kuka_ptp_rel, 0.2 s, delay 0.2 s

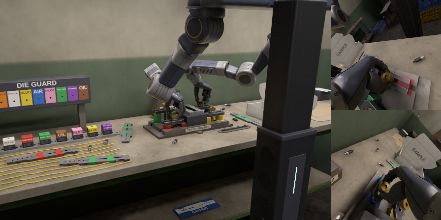R joints -9 48 -36 49 -7 -107 114, 562 -117 113, 1 1 -100, 10 -100 -1, 24, tips 14 28 124, 23 66 125, 6 66 125, -10 42 56, -22 42 51. L joints 18 42 -44 57 62 -105 -110, 457 108 93, 0 0 -100, 67 74 0, 23, tips 15 -27 124, 23 -66 125, 6 -65 125, -10 -42 56, -22 -42 51. Torso joints 743. Base. Camera -778 804 518, 85 -45 -27, -46 -89 1

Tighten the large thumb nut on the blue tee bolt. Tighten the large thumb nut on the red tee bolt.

R: PTP_REL {A1 -0.17, A2 0.30, A3 0.19, A4 -0.64, A5 0.14, A6 0.04, A7 0.48}
R: GRIP(8.6)
R: SET_thumb({thumb_x -0.3, thumb_y -2.8, thumb_z 1.1})
R: SET_index({index_x 0.4, index_y 1.8, index_z 0.8})
R: SET_middle({middle_x 0.3, middle_y 1.7, middle_z 1.0})
R: SET_ring({ring_x -0.9, ring_y 1.6, ring_z -0.4})
L: PTP_REL {A1 0.00, A2 -0.04, A3 0.06, A4 0.02, A5 -0.06, A6 -0.02, A7 -0.02}
L: GRIP(8.6)
